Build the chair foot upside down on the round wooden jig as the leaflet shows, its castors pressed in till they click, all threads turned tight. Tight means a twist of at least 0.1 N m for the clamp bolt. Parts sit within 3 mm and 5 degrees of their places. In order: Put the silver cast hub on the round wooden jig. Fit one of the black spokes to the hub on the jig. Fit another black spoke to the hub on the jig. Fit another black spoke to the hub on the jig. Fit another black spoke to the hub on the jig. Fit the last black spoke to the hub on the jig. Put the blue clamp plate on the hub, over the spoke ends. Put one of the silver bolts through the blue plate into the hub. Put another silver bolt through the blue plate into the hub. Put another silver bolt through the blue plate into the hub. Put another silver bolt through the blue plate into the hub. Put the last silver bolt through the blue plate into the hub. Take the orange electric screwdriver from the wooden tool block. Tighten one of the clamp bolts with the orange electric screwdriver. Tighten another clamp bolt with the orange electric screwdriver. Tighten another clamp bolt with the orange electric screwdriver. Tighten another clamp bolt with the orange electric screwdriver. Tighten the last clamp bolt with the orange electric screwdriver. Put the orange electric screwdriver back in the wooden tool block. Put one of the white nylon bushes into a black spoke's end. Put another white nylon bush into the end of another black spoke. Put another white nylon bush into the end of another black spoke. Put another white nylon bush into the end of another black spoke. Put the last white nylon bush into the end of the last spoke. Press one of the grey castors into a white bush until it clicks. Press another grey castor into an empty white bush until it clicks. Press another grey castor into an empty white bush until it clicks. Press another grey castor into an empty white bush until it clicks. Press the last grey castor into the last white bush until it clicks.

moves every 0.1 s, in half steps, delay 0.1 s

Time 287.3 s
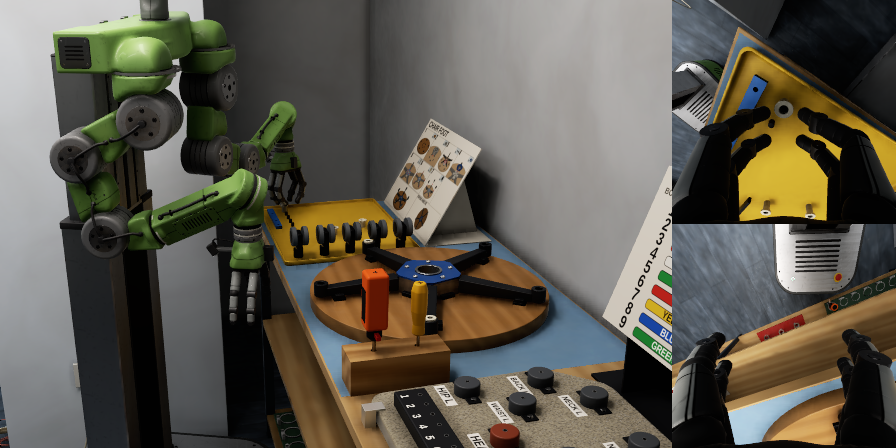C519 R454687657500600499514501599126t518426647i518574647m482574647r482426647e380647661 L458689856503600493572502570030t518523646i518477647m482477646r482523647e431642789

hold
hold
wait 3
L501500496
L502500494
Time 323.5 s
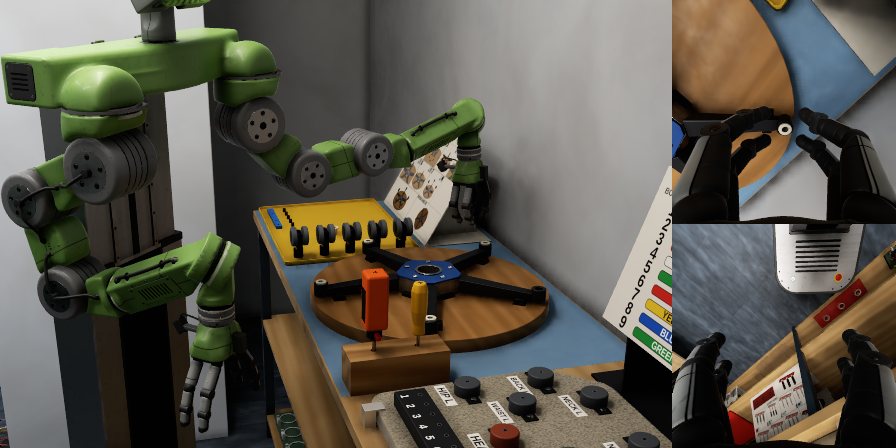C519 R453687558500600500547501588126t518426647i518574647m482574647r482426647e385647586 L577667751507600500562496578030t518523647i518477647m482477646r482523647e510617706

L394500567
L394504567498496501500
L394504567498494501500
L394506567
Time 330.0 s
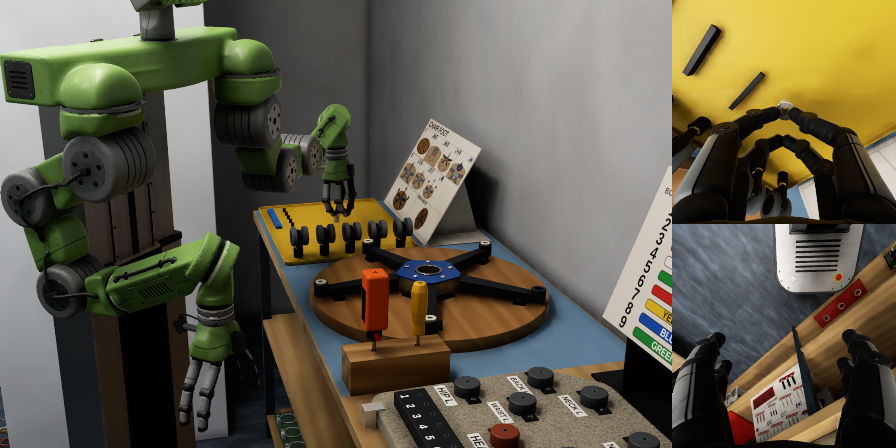C519 R453687558500600499547501588126t518426647i518574647m482574647r482426647e385647586 L500679801506600497551499586008t518512646i518488646m482494646r482504646e475623730

L560444427499502502500
L574452414
L580460407498502499500
L583468404496502499500
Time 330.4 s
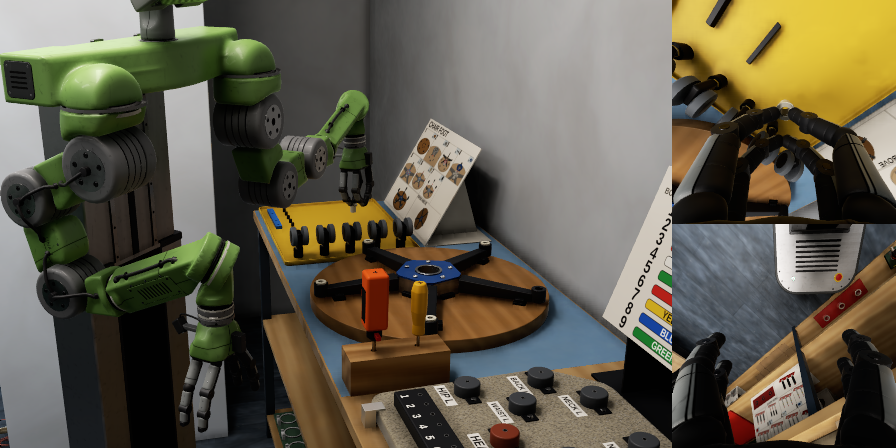C519 R453687558500600499547501588126t518426647i518574647m482574647r482426647e385647586 L514668786506600498552499585008t518512646i518488646m482494646r482504646e479622719

L584472402
L584476402498504501500
L586480400
L586484399
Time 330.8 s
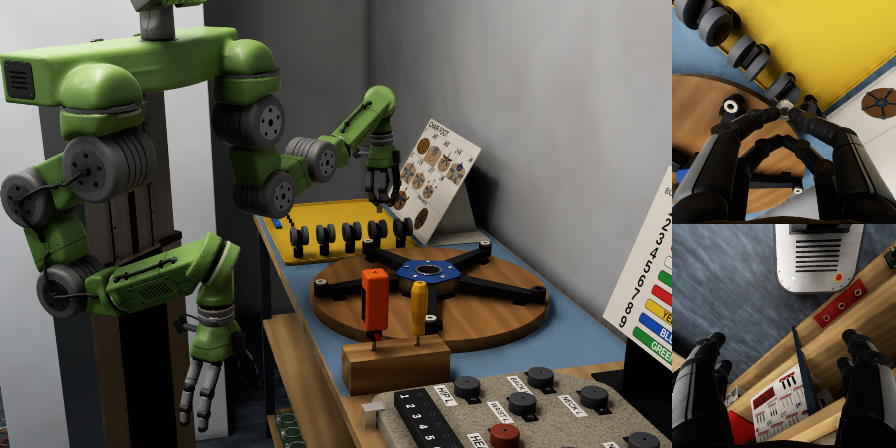C519 R453687558500600499547501588126t518426647i518574647m482574647r482426647e385647586 L531662765505600498554499584008t518512646i518488646m482494646r482504646e484620706

L584486400496502499500
L586490400
L586492399498502499500
L585494398498504499500
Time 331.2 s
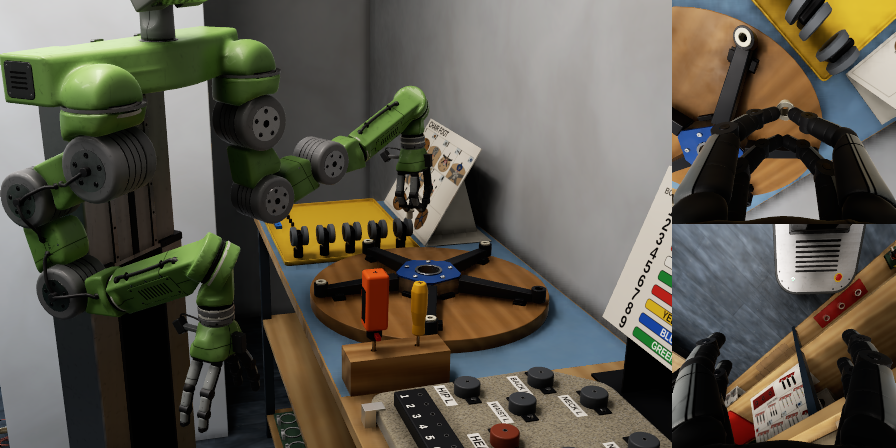C519 R453687558500600499547501588126t518426647i518574647m482574647r482426647e385647586 L549660743505600497555500584008t518512646i518488646m482494646r482504646e490618696

L584494400
L584498402498502499500
L584500400
L584500402501502498500
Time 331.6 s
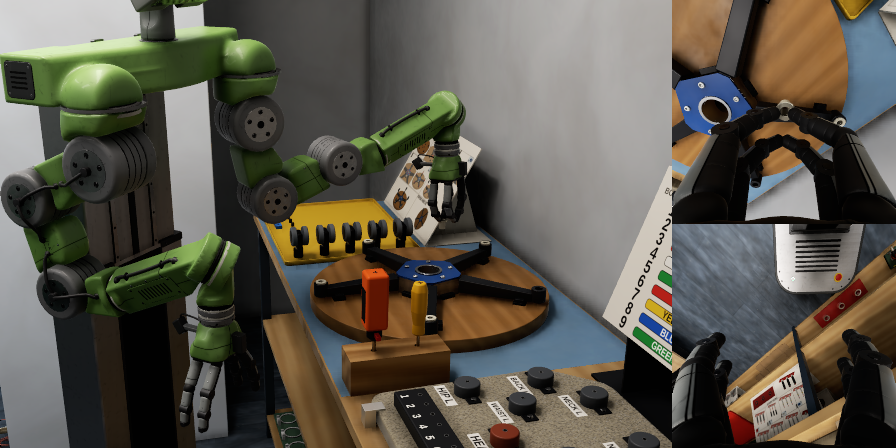C519 R453687558500600499547501588126t518426647i518574647m482574647r482426647e385647586 L570660719505600497556500583008t518512646i518488646m482494646r482504646e500615686

L584502400
L582506401499502498500
L584506402499504498500
L581510403
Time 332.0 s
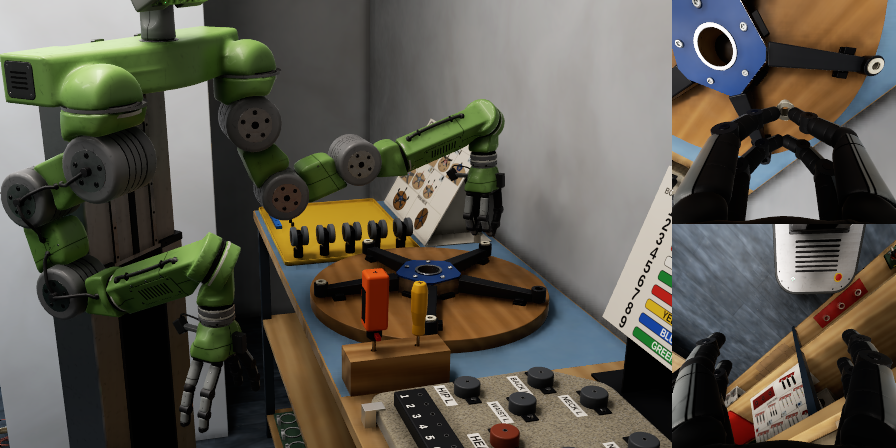C519 R453687557500600500547501588126t518426647i518574647m482574647r482426647e385647586 L586661700505600496557500582008t518512646i518488646m482494646r482504646e509614681

L581512403501502498500
L581518405
L575520412499502498500
L563526424
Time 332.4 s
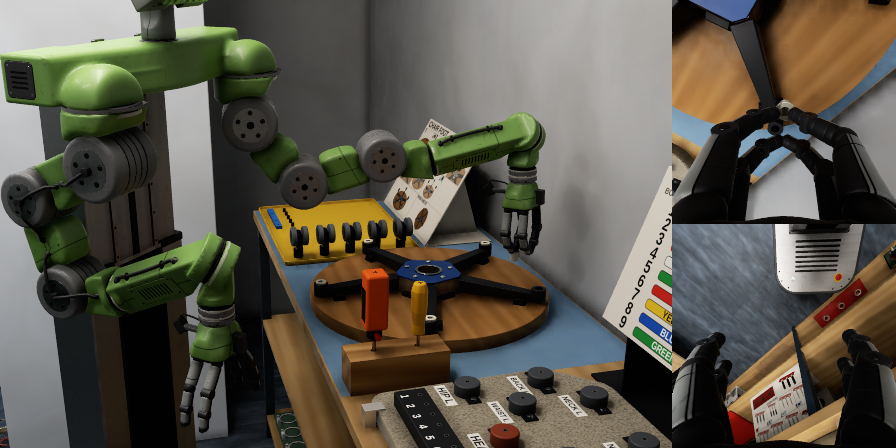C519 R453687557500600500547501588126t518426647i518574647m482574647r482426647e385647586 L605665677504600496559501581008t518512646i518488646m482494646r482504646e526608671

L551528441501502496500
L532534463
L515534481
L505522495
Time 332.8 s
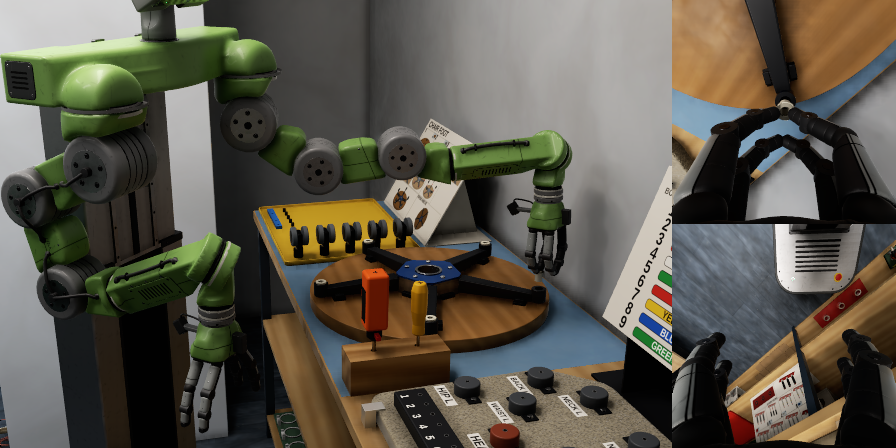C519 R453687557500600500547501588126t518426647i518574647m482574647r482426647e385647586 L613673668504600496560500580008t518512646i518488646m482494646r482504646e533607666

hold
hold
hold
hold
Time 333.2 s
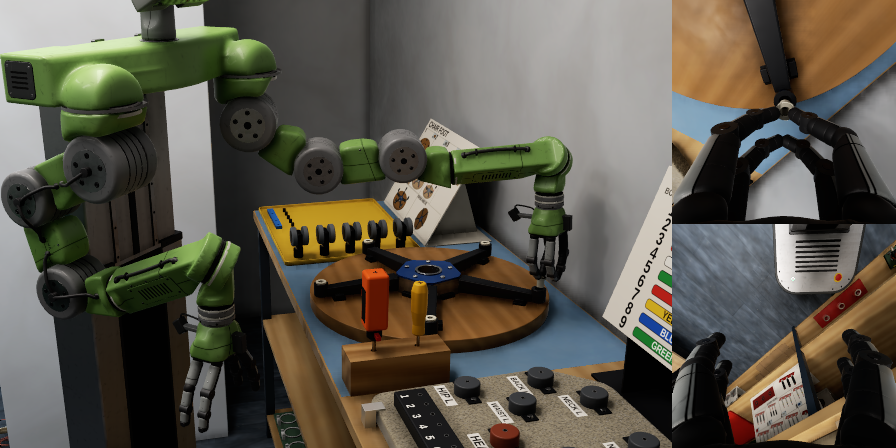C519 R453687558500600500547501588126t518426647i518574647m482574647r482426647e385647586 L613674668505600496560500580008t518512646i518488646m482494646r482504646e533608666

hold
L496498501
L494498500
hold
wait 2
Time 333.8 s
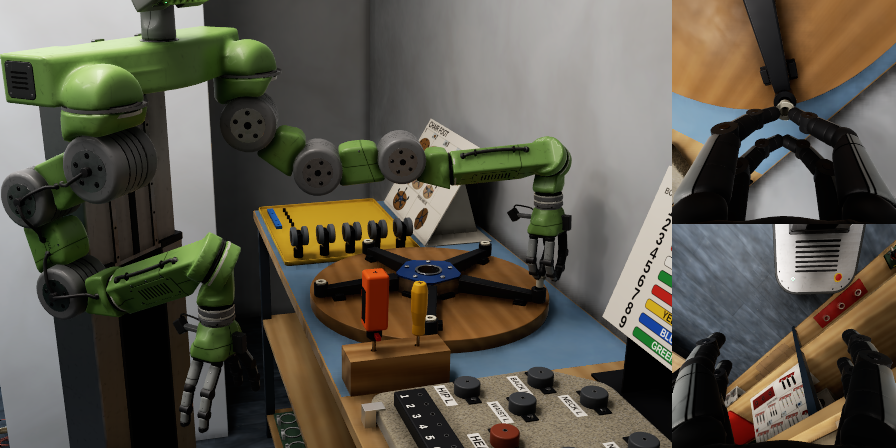C519 R453687558500600500547501588126t518426647i518574647m482574647r482426647e385647586 L613674668505600496560500580008t518512646i518488646m482494646r482504646e532609667

L496500501498500501500
L495502503497500503500
hold
hold
hold
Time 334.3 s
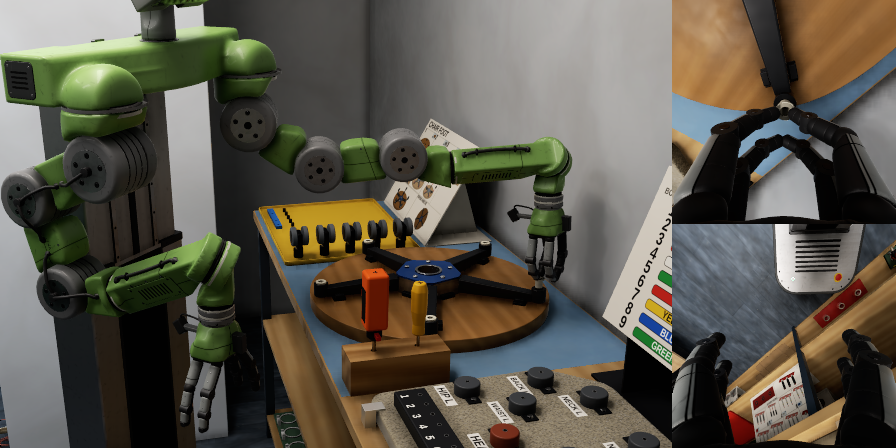C519 R453687558500600500547501588126t518426647i518574647m482574647r482426647e385647586 L613674668504600495560502580008t518512646i518488646m482494646r482504646e533608667

hold
hold
L497498497
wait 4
L496498501
L498502501
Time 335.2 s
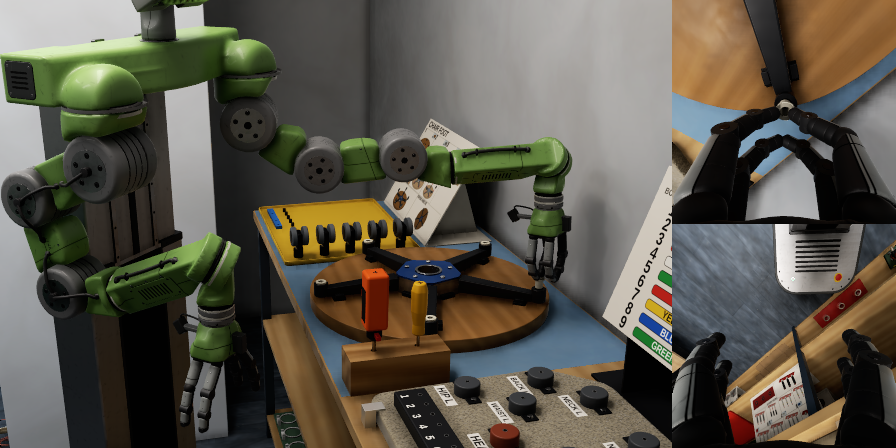C519 R453687557500600500547501588126t518426647i518574647m482574647r482426647e385647586 L613674668504600495560502580008t518512646i518488646m482494646r482504646e533608667

L498504499
hold
L496500499
hold
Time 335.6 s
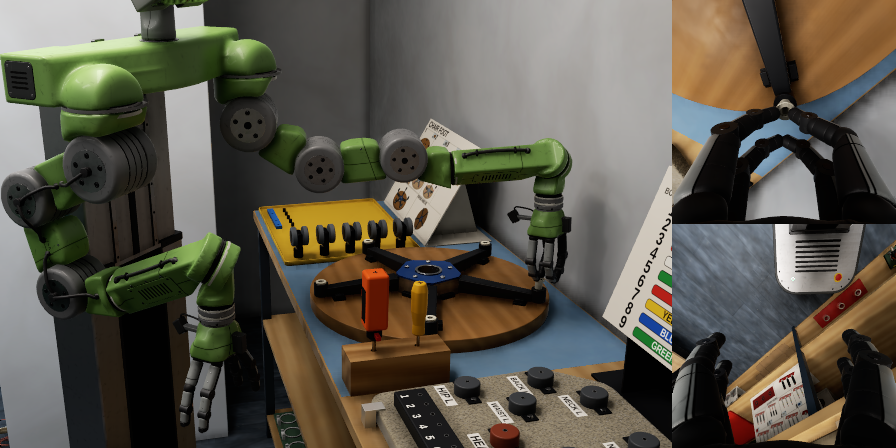C519 R453687557500600500547501588126t518426647i518574647m482574647r482426647e385647586 L613675668504600495560502580008t518512646i518488646m482494646r482504646e533608667

hold
L496494499
L496488499
L498488499
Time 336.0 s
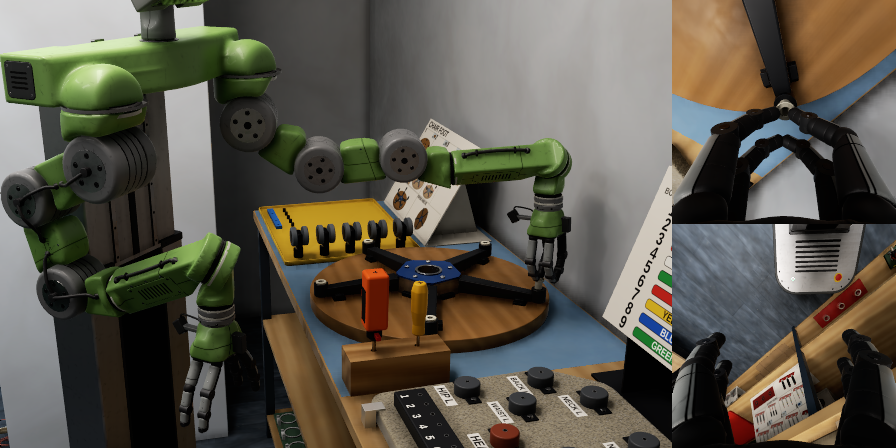C519 R453687557500600500547501588126t518426647i518574647m482574647r482426647e385647586 L612675668504600495560502580008t518512646i518488646m482494646r482504646e533608667

hold
hold
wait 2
L497500497
L497502497502500501500
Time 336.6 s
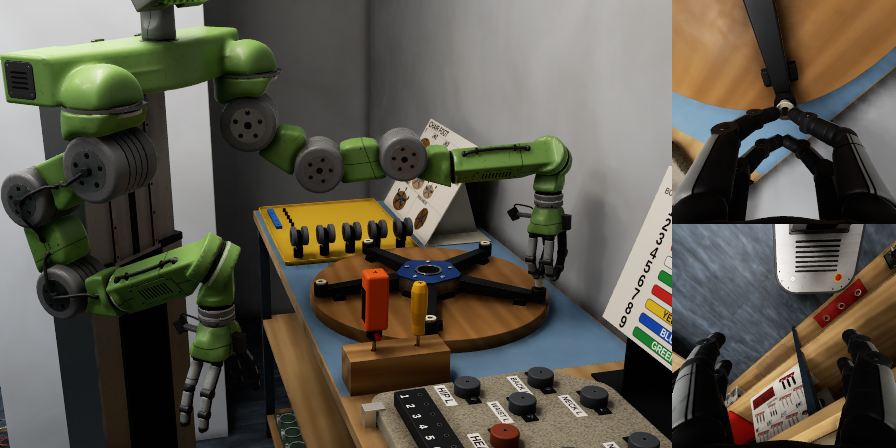C519 R453687557500600500547501588126t518426647i518574647m482574647r482426647e385647586 L613674668504600495560502580008t518512646i518488646m482494646r482504646e533607667

hold
L498498499
hold
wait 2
L496500499
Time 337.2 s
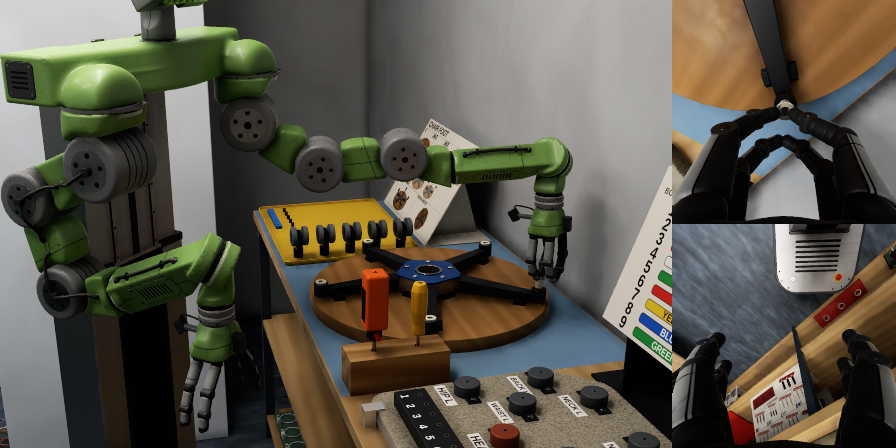C519 R453687557500600500547501588126t518426647i518574647m482574647r482426647e385647586 L613674668503600496560501580008t518512646i518488646m482494646r482504646e533607667

L496504499
L498504499
L498502499
hold
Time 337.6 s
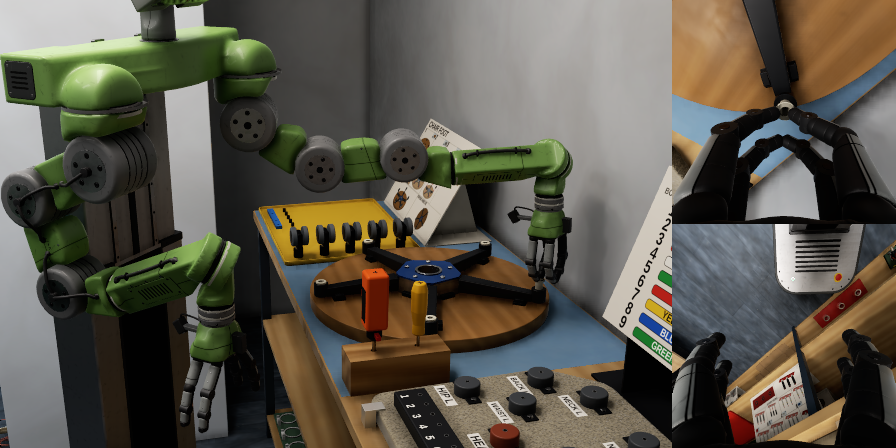C519 R453687557500600500547501588126t518426647i518574647m482574647r482426647e385647586 L613675668503600496560501580008t518512646i518488646m482494646r482504646e533608667

hold
hold
L496500499501500498500
L496504499
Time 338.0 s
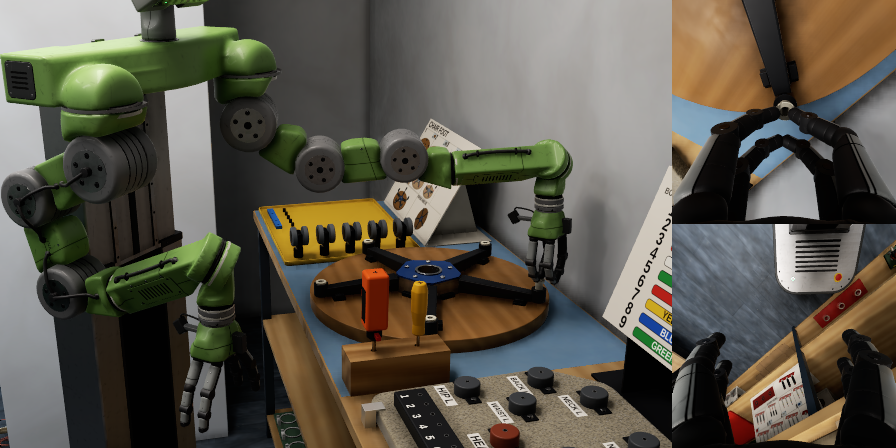C519 R453687557500600500547501588126t518426647i518574647m482574647r482426647e385647586 L613676668503600496560501580008t518512646i518488646m482494646r482504646e533608667

L496506499
L498506499
L498506499
L496506499
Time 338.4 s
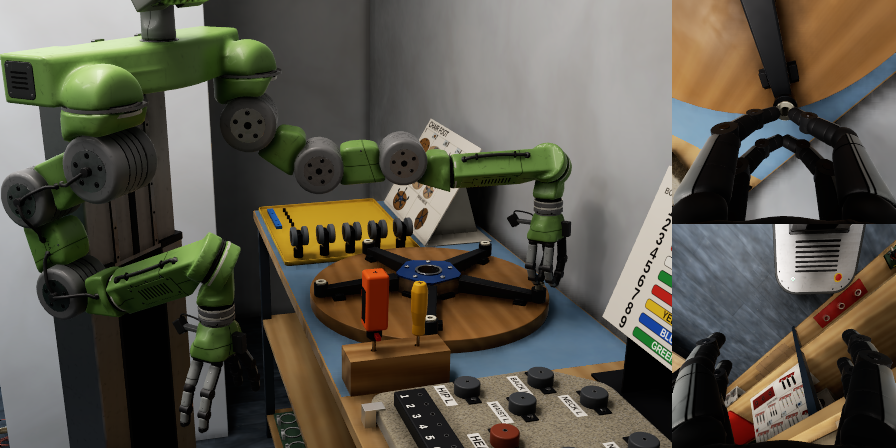C519 R453687557500600500547501588126t518426647i518574647m482574647r482426647e385647586 L613678668504600496560501580008t518512646i518488646m482494646r482504646e533609667

L496504499
L496506499
hold
hold
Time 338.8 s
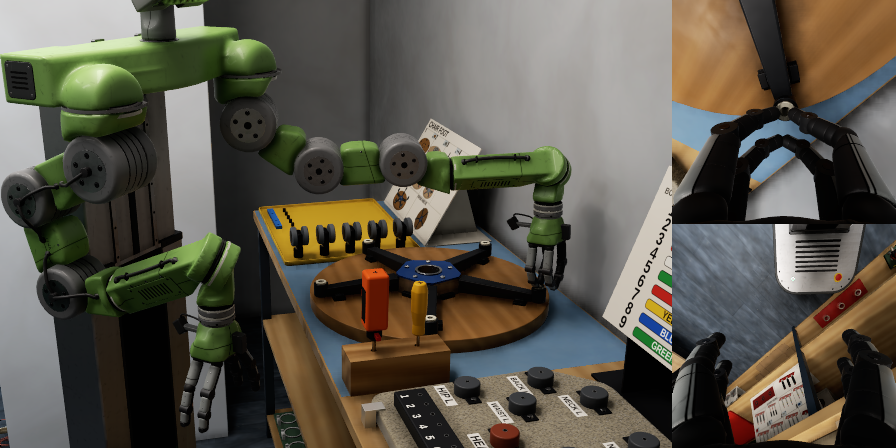C519 R453687557500600500547501588126t518426647i518574647m482574647r482426647e385647586 L613679668504600496560501580008t518512646i518488646m482494646r482504646e533610667

hold
Lt500490495i500515493m500515492r500486492
Lt500498498i500505497m500503497r500498497
Lt500508500i500494500m500489500r500513500
L498494501t500511501i500489501m500484501r500518501
L498482499t500511502i500488502
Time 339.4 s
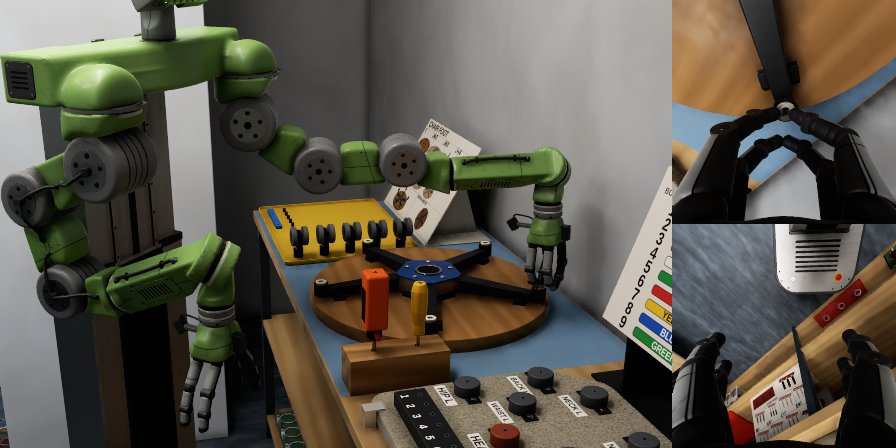C519 R453687557500600500547501588126t518426647i518574647m482574647r482426647e385647586 L613679668504600496560501580009t518513645i518488645m482492645r482507645e533610667

L496472499t500505501i500493501
L496478499
L496490499
hold
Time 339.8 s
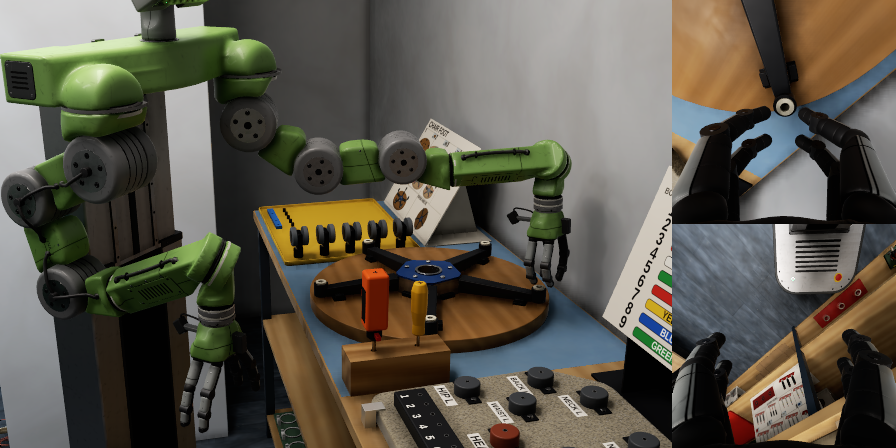C519 R453687557500600500547501588126t518426647i518574647m482574647r482426647e385647586 L613675668504600496560501580030t518523647i518477647m482478647r482522647e533609667

hold
L489484512500502500500t500502500i500498500m500497500r500503500
L479470525500504500500t500508500i500492500m500492500r500508500
L466466543500508500500t500508500i500492500m500491500r500509500
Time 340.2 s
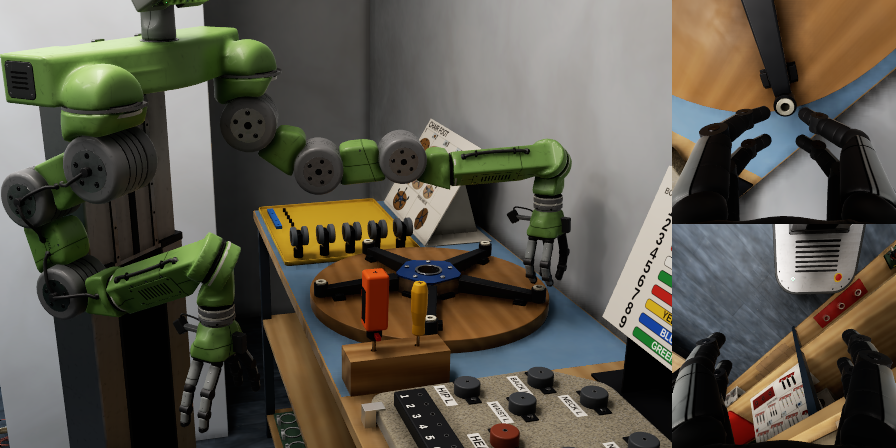C519 R453687557500600500547501588126t518426647i518574647m482574647r482426647e385647586 L612674669504600496560501580031t518524647i518476647m482477647r482523647e532608667

L453468560500512500500m500494500r500506500
L442472578498516499500
L433476590498518499500
L429480597500518500500
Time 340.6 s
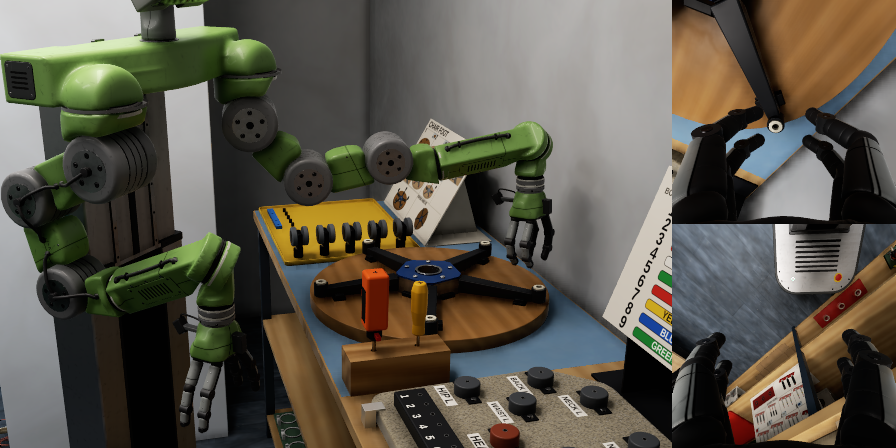C519 R453687557500600500547501588126t518426647i518574647m482574647r482426647e385647586 L602667684505600495568500573047t518532647i518469647m482469647r482531647e521612676

L426482601499518502500
L426486603499520502500
L426488603499520502500
L426492601499518502500
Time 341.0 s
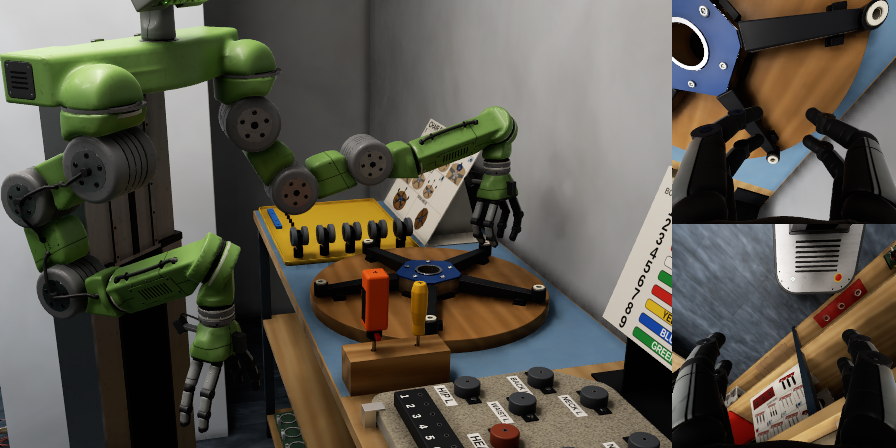C519 R453687558500600500547501588126t518426647i518574647m482574647r482426647e385647586 L587664706505600494577500563047t518532647i518468647m482469647r482531647e512615685

L426494601500518500500
L426496603502520501500
L428494603502520501500
L428496601500518500500
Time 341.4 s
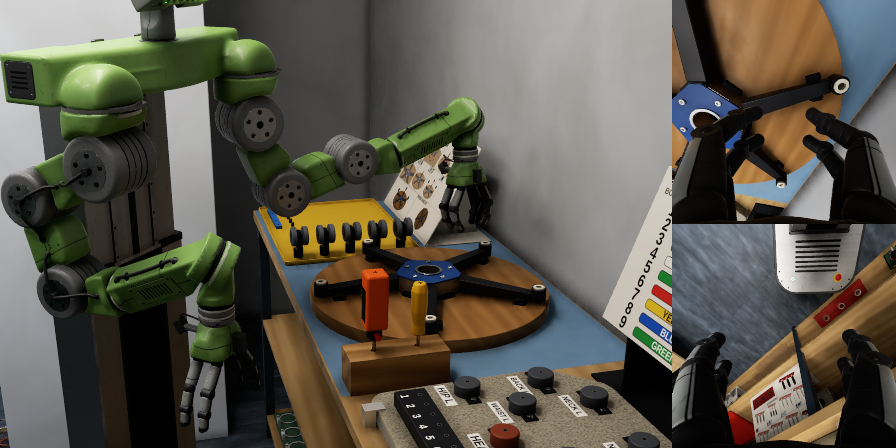C519 R453687558500600500547501588126t518426647i518574647m482574647r482426647e385647586 L572663728504600494586500552047t518532647i518468647m482469647r482531647e504616694

L426500601500518500500
L426504601500520500500
L427506599502520501500
L429508597502518501500
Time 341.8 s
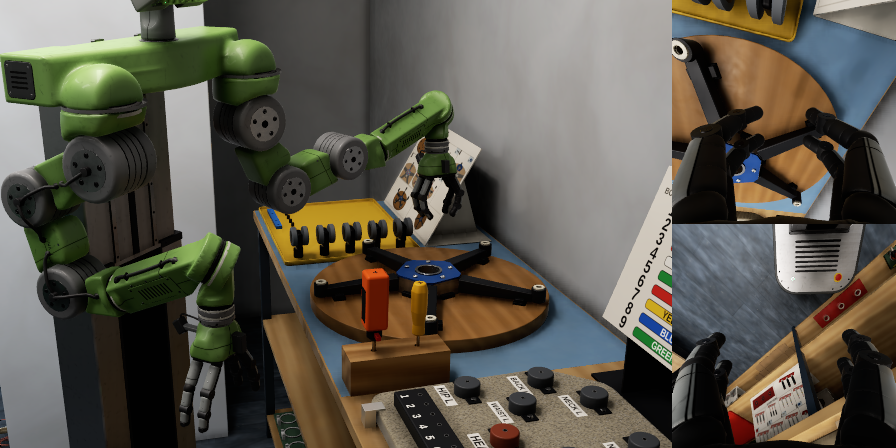C519 R453687558500600500547500588126t518426647i518574647m482574647r482426647e385647586 L559663748503600492591500540047t518532647i518468647m482469647r482531647e500617703

L433512592502516501500
L442516580502514499500
L452520564502512499500
L469524541502508501500
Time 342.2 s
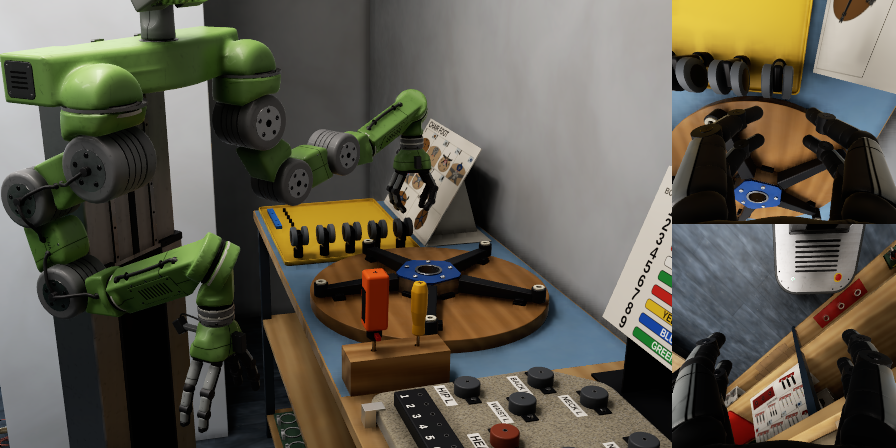C519 R453687558500600500547500588126t518426647i518574647m482574647r482426647e385647586 L545666768502600492596500528047t518532647i518468647m482469647r482531647e496618714

L481526524502504501500
L494516509
L498504501
hold
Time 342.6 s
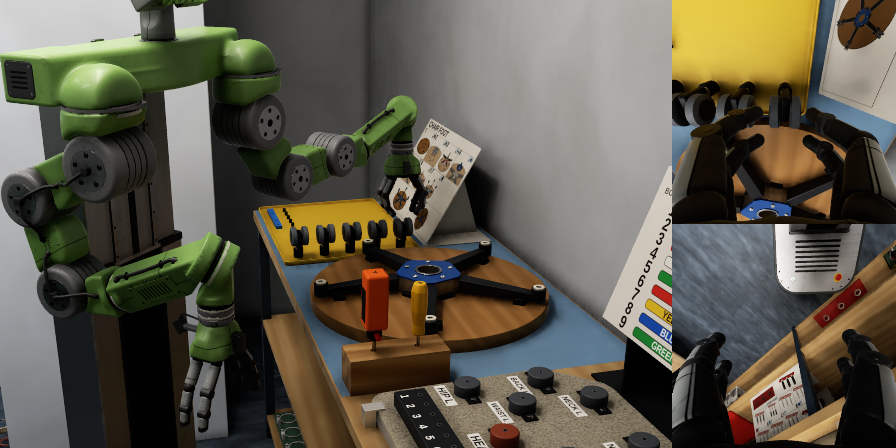C519 R453687558500600500547501588126t518426647i518574647m482574647r482426647e385647586 L541671775502600492597500524047t518532647i518468647m482469647r482531647e495620718

hold
L499498498
hold
L501504498500502500500
L503516497
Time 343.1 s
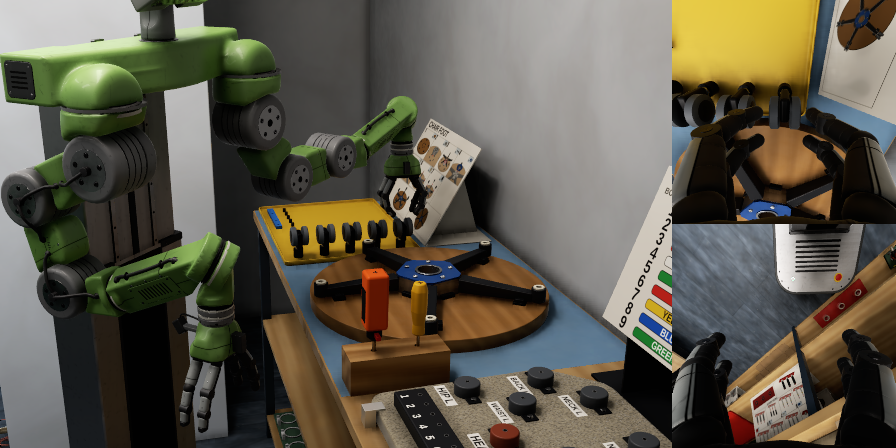C519 R453687558500600500547501588126t518426647i518574647m482574647r482426647e385647586 L541672775502600493597500525047t518532647i518468647m482469647r482531647e495620717

L503526497500504500500
L502528499
L501526498
L501520498
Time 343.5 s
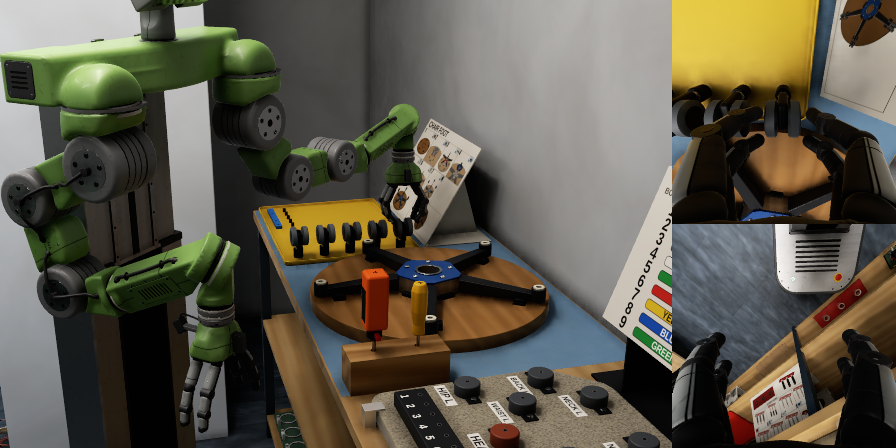C519 R453687558500600500547501588126t518426647i518574647m482574647r482426647e385647586 L542677775502600492597500522047t518532647i518468647m482469647r482531647e495623717

L499512498
hold
hold
hold
hold
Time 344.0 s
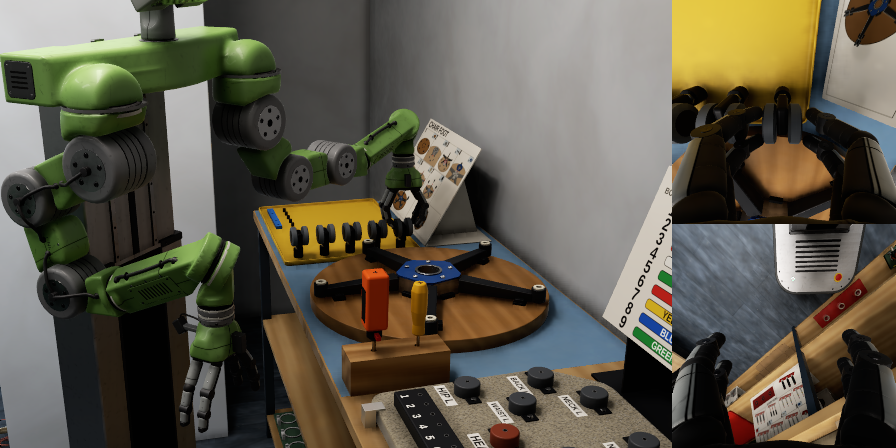C519 R453687558500600500547501588126t518426647i518574647m482574647r482426647e385647586 L542680774502600492597500522047t518532647i518468647m482469647r482531647e495624717

hold
L500500500
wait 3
L499498498t500494500i500505500m500505500r500495500
L499500498
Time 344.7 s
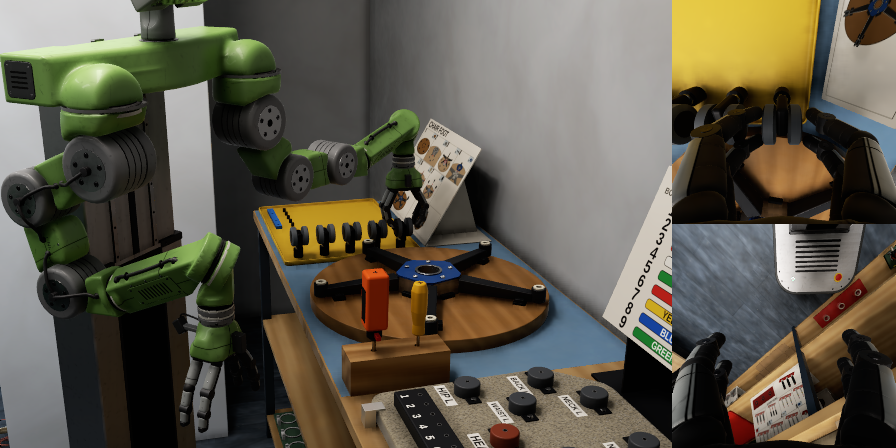C519 R453687558500600500547501588126t518426647i518574647m482574647r482426647e385647586 L542680775502600492597500522047t518532647i518468647m482469647r482531647e495624717

Lt500495500i500505500m500505500r500495500
Lt500496498i500507498m500507498r500494498
Lt500487496i500520494m500519494r500482494
Lt500480492i500530488m500529489r500472489
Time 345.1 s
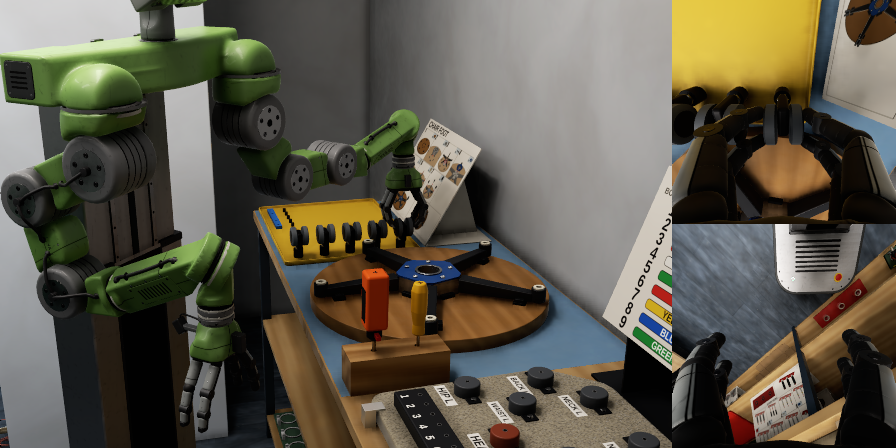C519 R453687558500600500547501588126t518426647i518574647m482574647r482426647e385647586 L542680775502600492597500523039t518527646i518471647m482472646r482527646e495625717

Li500529489
Lt500481493i500528490m500527490
Lr500474491
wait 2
L501478498
L501460498
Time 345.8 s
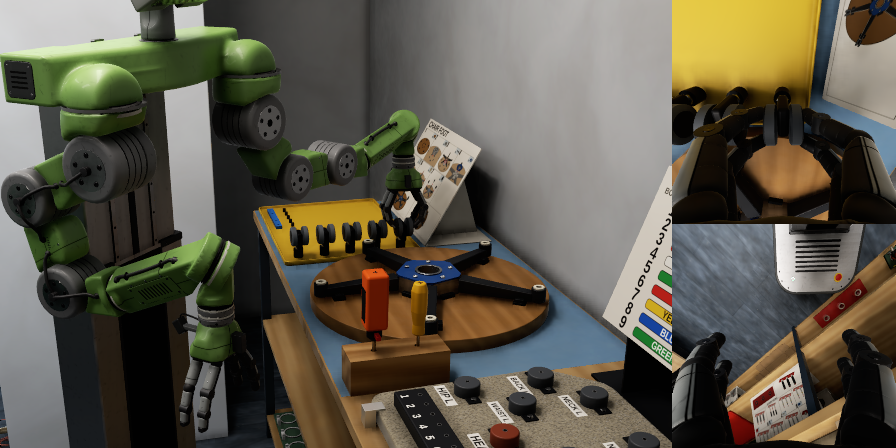C519 R453687558500600500547501588126t518426647i518574647m482574647r482426647e385647586 L542680774502600492597500523037t518525646i518472646m482473646r482526646e495625717

L502446494
L505444487501496498500
L518454470500492500500
L532466448498488499500
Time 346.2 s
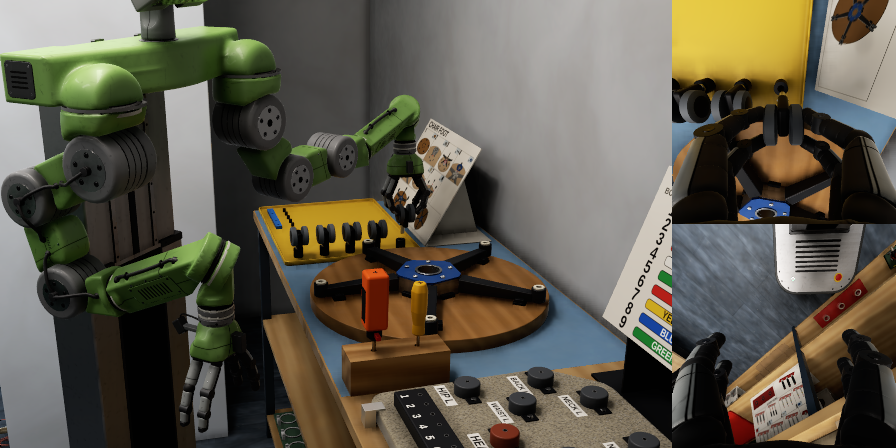C519 R453687558500600499547501588126t518426647i518574647m482574647r482426647e385647586 L543669773503600493597499525037t518525646i518472646m482473646r482526646e496620717

L548474428498482499500
L558478414500476500500
L565482401498474499500
L569484396498474499500
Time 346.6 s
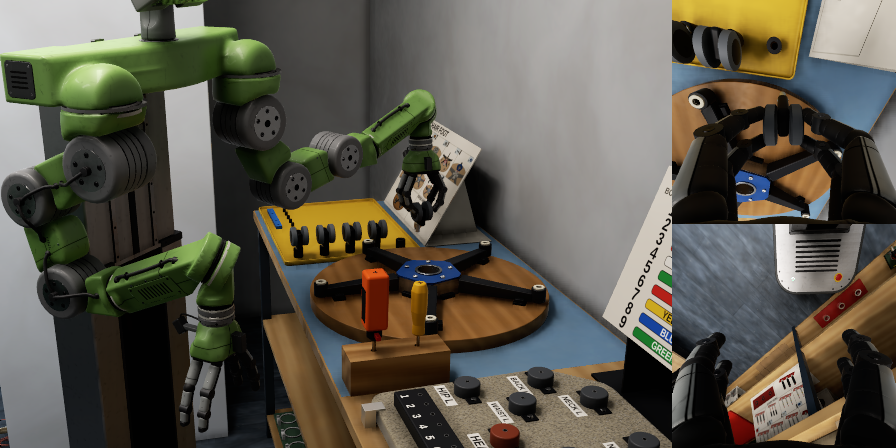C519 R453687558500600499547501588126t518426647i518574647m482574647r482426647e385647586 L554664757504600494592499538037t518525646i518472646m482473646r482526646e498618708

L571486395498472499500
L571488395498472499500
L571490395496472499500
L571490395497472497500
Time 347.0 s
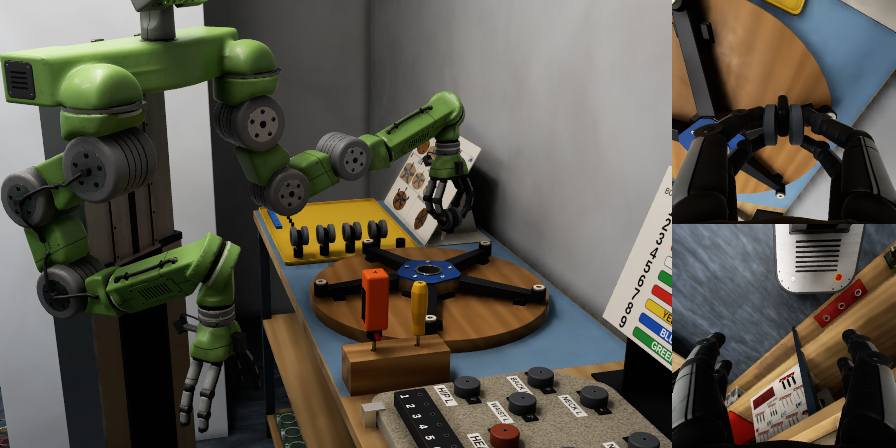C519 R453687557500600499547501588126t518426647i518574647m482574647r482426647e385647586 L569662734506600494583499556037t518525646i518472646m482473646r482526646e503616697

L571490395499472498500e532500457
L570492396498474499500e538502458
L571494395498474499500e540494459
Re500498500 L571494395499472498500e540492457
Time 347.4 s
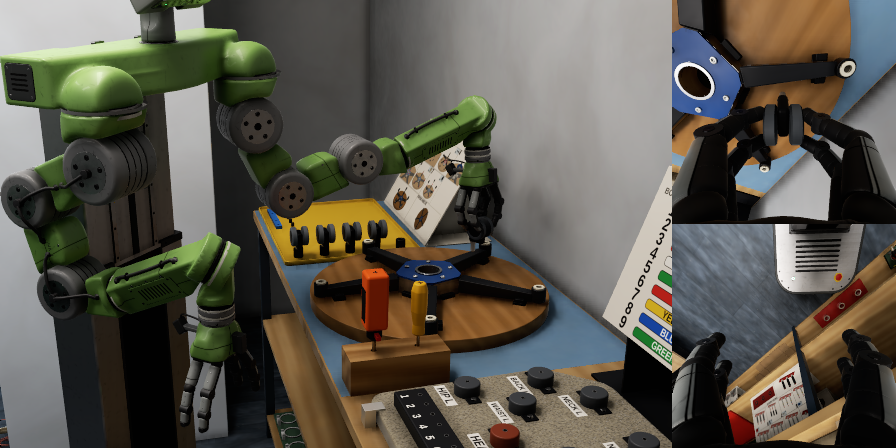C519 R453687557500600499547501588126t518426647i518574647m482574647r482426647e385647586 L585660711508600494569499572037t518525646i518472646m482473646r482526646e509615687

L569496396499472498500
L569496396499472498500
L568496398499474498500
L565496403497476495500
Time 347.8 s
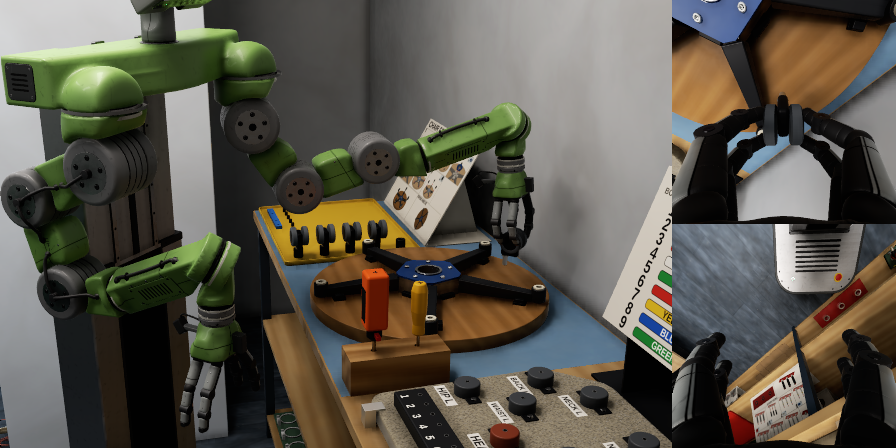C519 R453687557500600500547501588126t518426647i518574647m482574647r482426647e385647586 L600660688509599495553499585037t518525646i518472646m482473646r482526646e519612677

L555496417499478496500
L542498433499482498500
L529504454499488498500
L517510474499492498500
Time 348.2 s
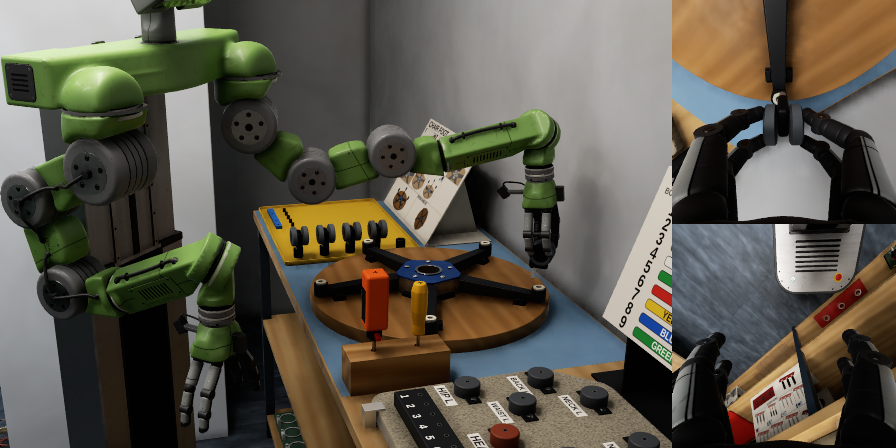C519 R453687557500600500547501588126t518426647i518574647m482574647r482426647e385647586 L611660671510599496539500592037t518525646i518472646m482473646r482526646e527606669

L507508489
hold
hold
hold
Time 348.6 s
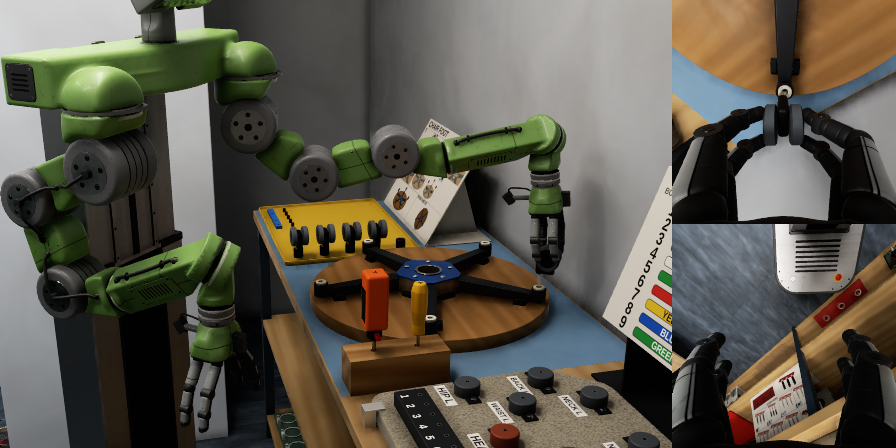C519 R453687558500600500547501588126t518426647i518574647m482574647r482426647e385647586 L613662669511599496537500593037t518525646i518472646m482473646r482526646e529606667

hold
hold
L496496501
hold
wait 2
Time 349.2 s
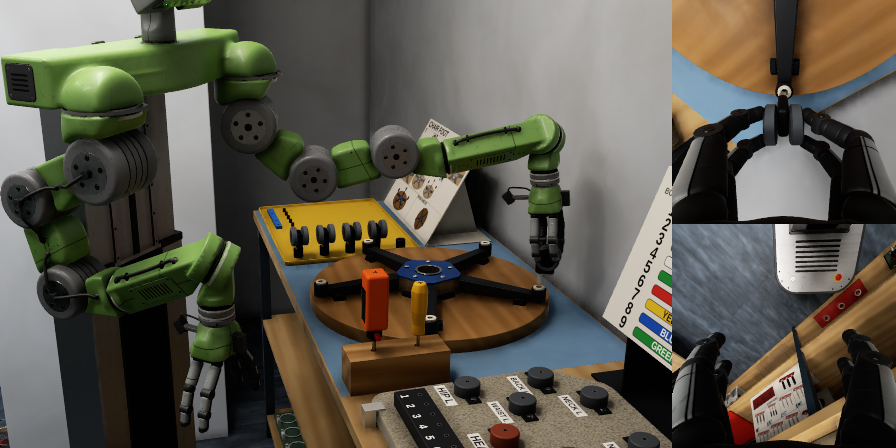C519 R453687558500600500547501588126t518426647i518574647m482574647r482426647e385647586 L613662669511599496537500593037t518525646i518472646m482473646r482526646e529606667

L496498499502502499500
L498498499505504497500
L498500499e499516498
Re502500499 L498504499e501522498
L496508499
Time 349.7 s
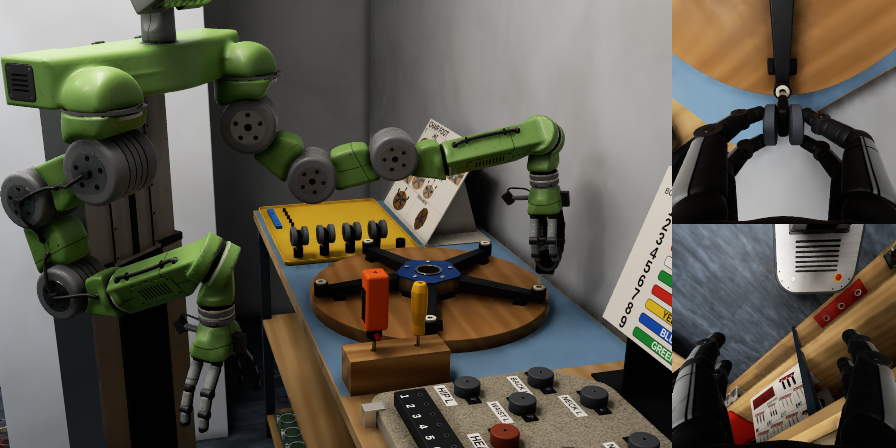C519 R453687557500600500547501588126t518426647i518574647m482574647r482426647e385647586 L613662670513599497539497592037t518525646i518472646m482473646r482526646e528608667

L496508499
L496510499
L496510499
L496508499
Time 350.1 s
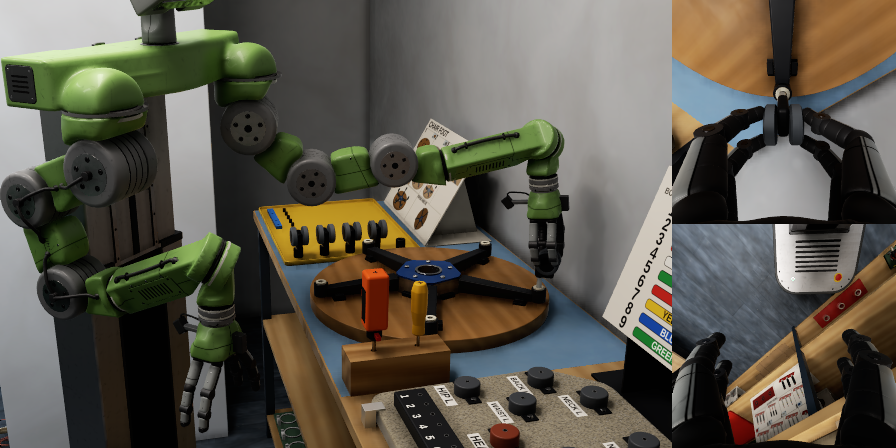C519 R453687558500600500547501588126t518426647i518574647m482574647r482426647e385647586 L613665670512599497539498592037t518525646i518472646m482473646r482526646e528611667

L498508499
L498504499
hold
Lt500482494
